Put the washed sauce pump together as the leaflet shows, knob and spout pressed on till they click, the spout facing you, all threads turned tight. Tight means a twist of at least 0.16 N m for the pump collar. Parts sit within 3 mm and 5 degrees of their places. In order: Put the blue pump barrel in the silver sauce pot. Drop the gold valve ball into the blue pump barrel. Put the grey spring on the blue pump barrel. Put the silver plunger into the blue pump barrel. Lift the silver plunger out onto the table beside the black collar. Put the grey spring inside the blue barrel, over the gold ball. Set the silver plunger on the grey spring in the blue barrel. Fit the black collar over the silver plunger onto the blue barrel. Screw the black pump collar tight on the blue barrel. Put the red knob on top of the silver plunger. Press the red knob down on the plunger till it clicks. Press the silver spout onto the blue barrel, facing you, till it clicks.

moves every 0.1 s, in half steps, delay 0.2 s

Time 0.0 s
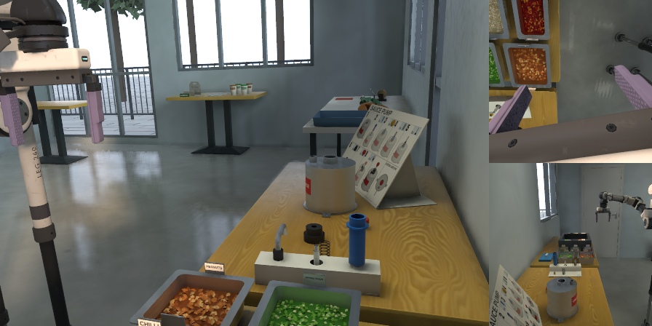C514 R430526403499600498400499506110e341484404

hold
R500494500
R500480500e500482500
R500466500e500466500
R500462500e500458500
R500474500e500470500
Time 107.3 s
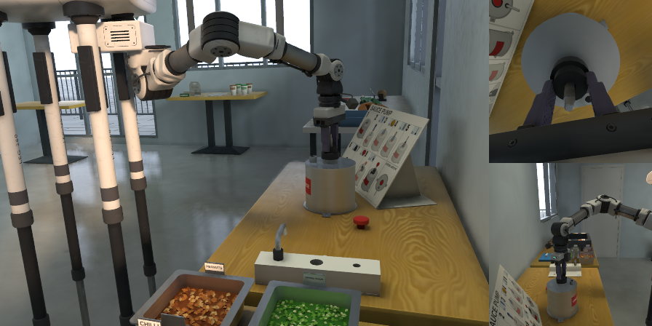C514 R561570563500600500428500430040e487485519

R501504496500616500500
R501502496500616500500
R500502498500610500512
R500502498500578500500
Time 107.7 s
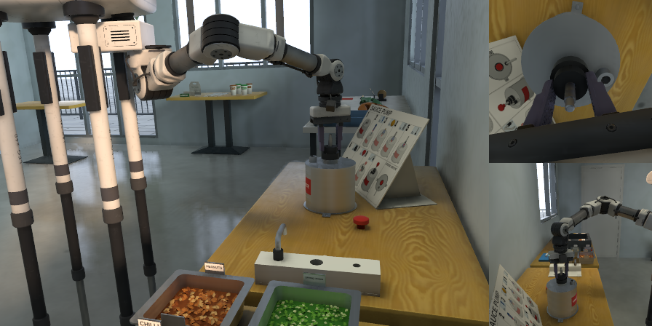C514 R561570563500600500400500503040e487486519

R500502498500540500500
hold
hold
hold
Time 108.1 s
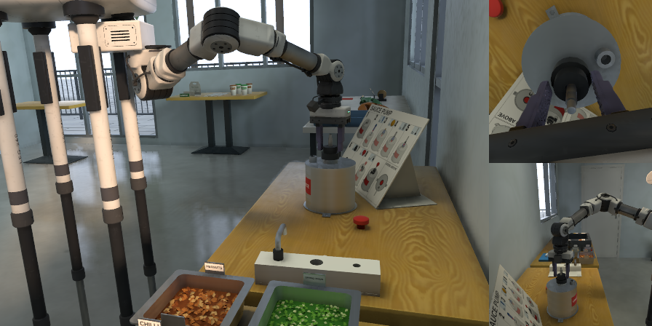C514 R561571562500600500416500555052e487482520

hold
hold
R500498500500456500500
R500498500500412500500
R500498498500388500500
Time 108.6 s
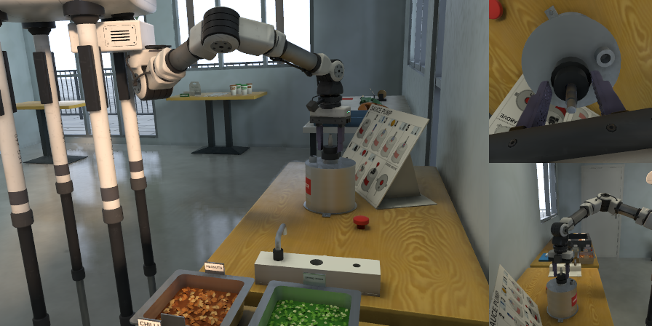C514 R561571563500600500416500554052e487482521

R500498498500386500500
R500496500498384500500
R498496500498384500500
R500498500500384500500
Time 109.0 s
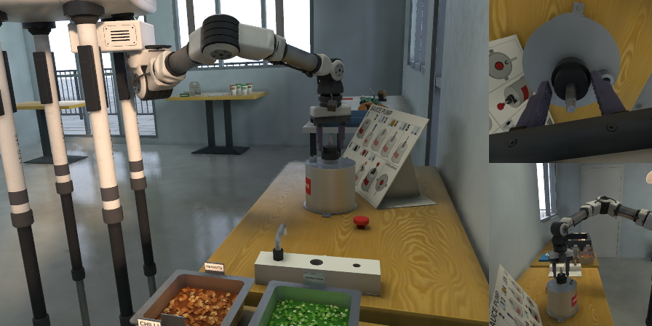C514 R561570562500600500402500481052e486486518

R500500500500386500500
R500500500500386500500
R500500500498386498500
R500500500500386498500
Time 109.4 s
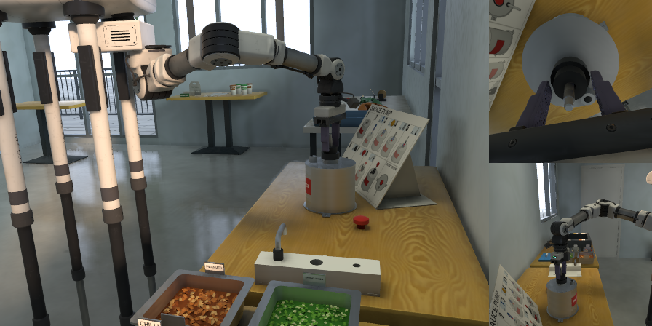C514 R561569563500600500446500416052e486490516

R500500500500384500500
R500502500498384500500
R500500500498386500500
R498500500500386500500
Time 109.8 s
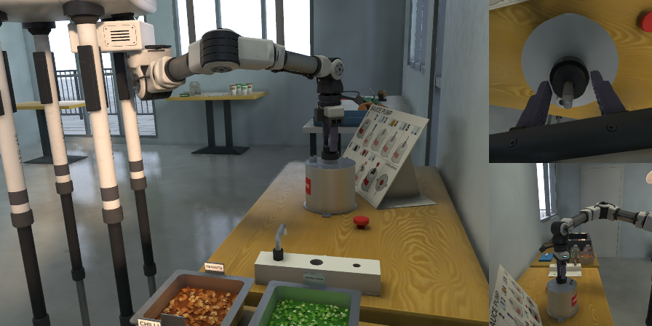C514 R561570562500600500523500403052e486494515

R500500500500386500500
R500500500500384500500
R500500500500384500500
R500502500500386500500
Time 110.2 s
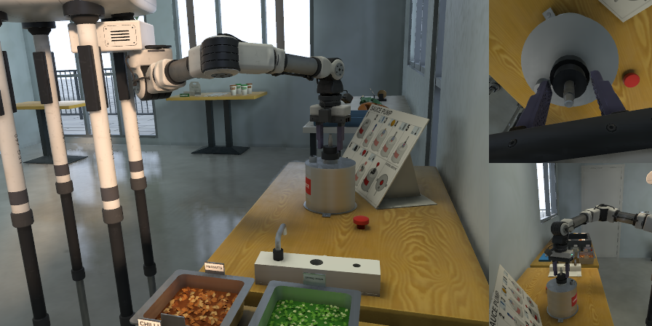C514 R561570562500600500586500449052e486498514

R500500500500386500500
R500500500498386500500
R500500500498386498500
R500500500500384498500
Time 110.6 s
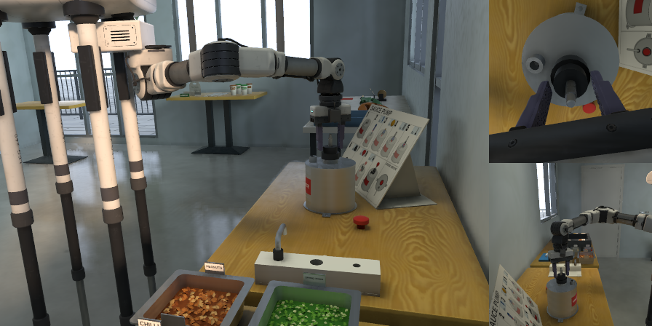C514 R561569562500600500596500526052e486500513

R500500500500384500500
R500502500500386500500
R500504500498386500500
R500504500498386500500
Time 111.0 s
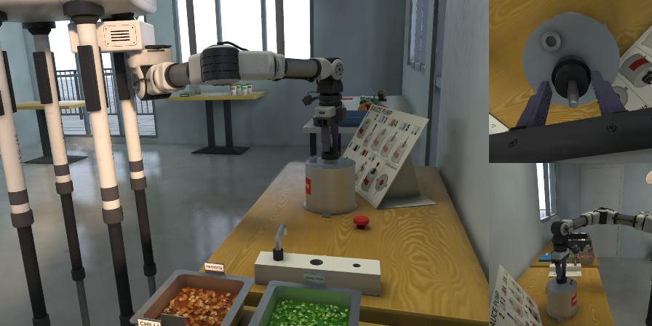C514 R561570562500600500548500588052e486503513

R500502500498392500485
R500502500500424500500
R500502500500462500500
R500500500
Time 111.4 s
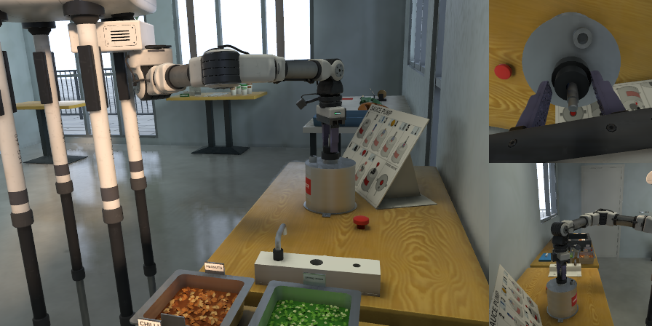C514 R561570562500600500474500597052e486505513

R500500500500498500500
hold
hold
hold
hold
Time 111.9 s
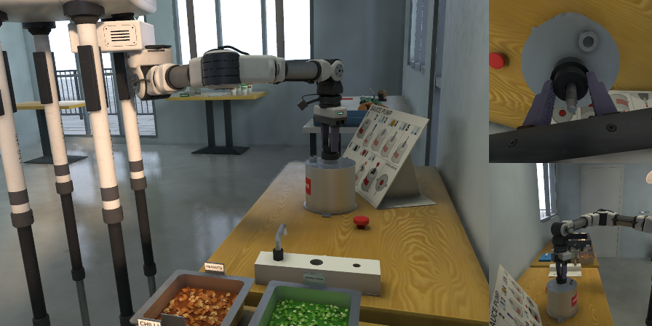C514 R561570563500600500465500594041e486505513

R500500498500546500500
R500500498500590500500
R500500498500614500500
R500500498500616500500
R501500496502618500500
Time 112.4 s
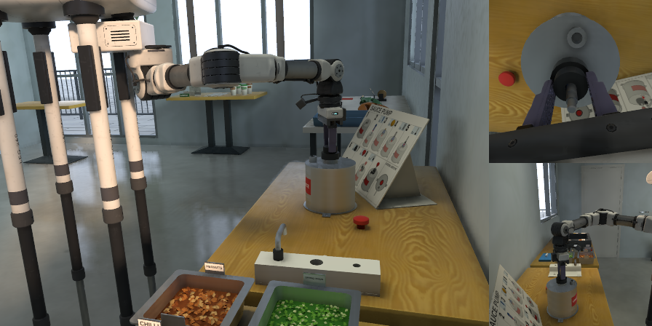C514 R561570563500600500503500600041e486505513

R501500496502618500500
R501500496502618500500e500498500
R501500496500616500500
R501500496500616500500
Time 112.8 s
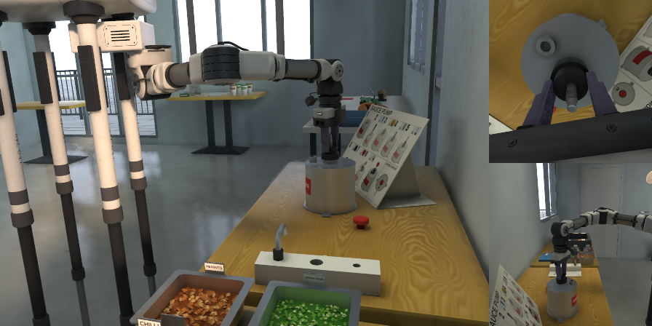C514 R561571563500600500574500568041e486503513

R501500496500618500500
R501500496500618500500
R499500496500618502500
R499500496500618502500
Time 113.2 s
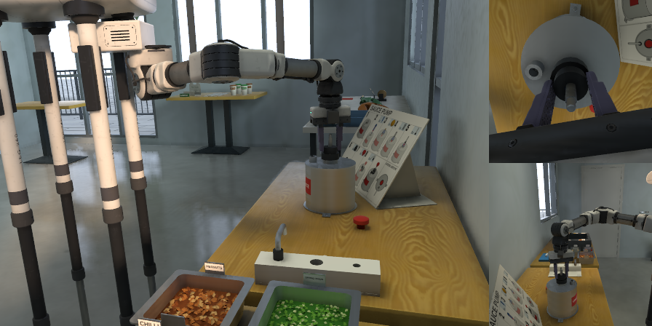C514 R561571563500600501600500494041e486501513

R499500496500618502500
R499500496500616502500
R499500496500616502500
R498500498502618502500
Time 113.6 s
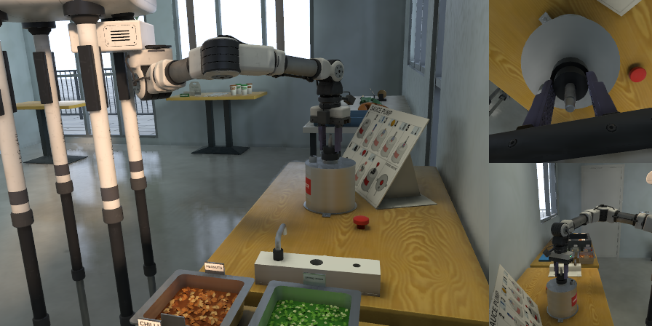C514 R561571563501600500565500424041e486498514

R498500498502618502500
R498500498502618500500
R498500498500616500500
R498500498500616500500
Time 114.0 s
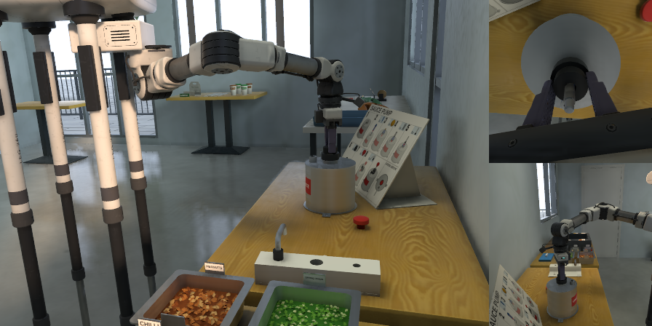C514 R561571563500600500491500400041e486495515

R498500498502618502500e499488504
R498500498502618502500
R498500498502616500500
R498500498500616500500
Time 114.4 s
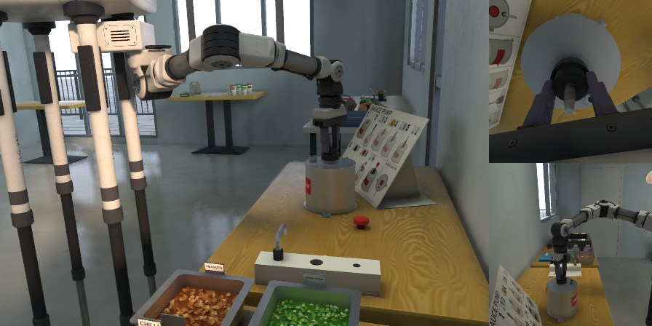C514 R561571563500600500422500438041e486492516

R498500498500616500500
R500500500500616500500
R500500500500610502511
R500500498500576500500
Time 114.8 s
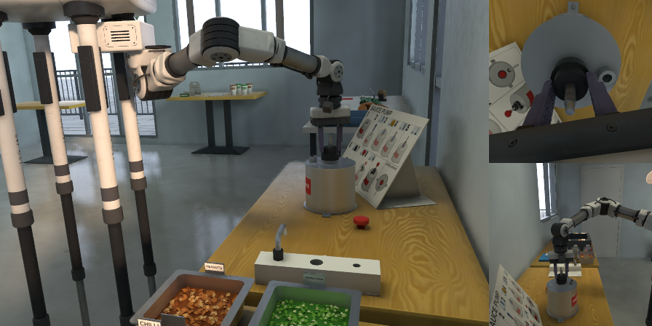C514 R561571563500600500401500513041e486488518

R500500498500538500500
hold
hold
hold
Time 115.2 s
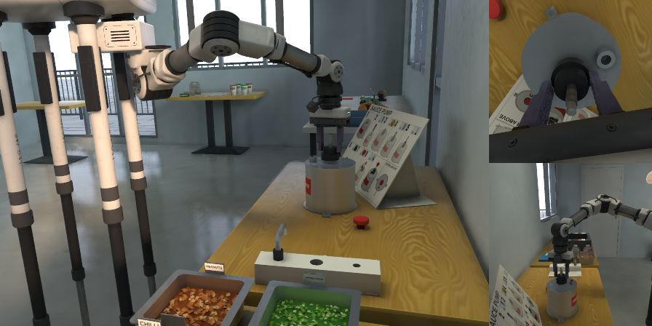C514 R561571562500600500417500556052e487484519

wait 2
R500498500500456500500
R500496500500412500500
R500496500500386500500
R500498500500386500500
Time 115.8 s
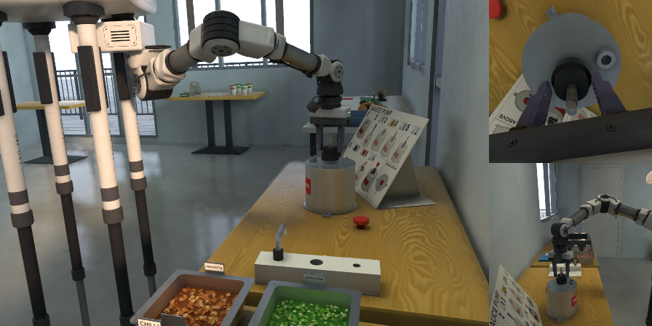C514 R561571562500600500412500548052e487484519

R500498500498386500500
R500496500498386498500
R500498500500384500500
R500500500500384500500
